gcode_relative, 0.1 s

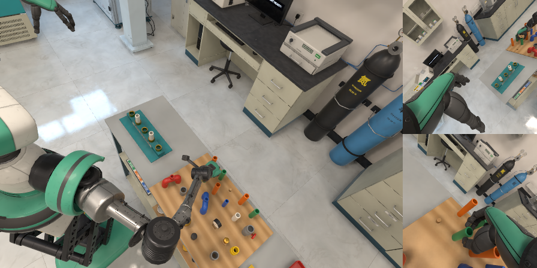R 335 -589 95, 0 -1 -100, 90 -44 1, 23, tips 15 28 124, 24 66 125, 6 65 125, -10 40 66, -22 39 59. L 480 132 565, 0 0 -100, -62 78 0, 96, tips 15 12 123, 21 -106 124, 4 -106 125, -13 -107 122, -28 -104 102. Base. Camera -155 -541 1111, 57 4 -82, 27 -95 15

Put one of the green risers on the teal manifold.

T1 G91 G1 X0.0 Y0.0 Z0.0 A0.0 B0.0 C0.0 S15.4
T1 M100 (thumb) 0.0 1.2 0.0
T1 M100 (index) 0.0 -1.5 0.0
T1 M100 (middle) 0.0 -1.9 0.0
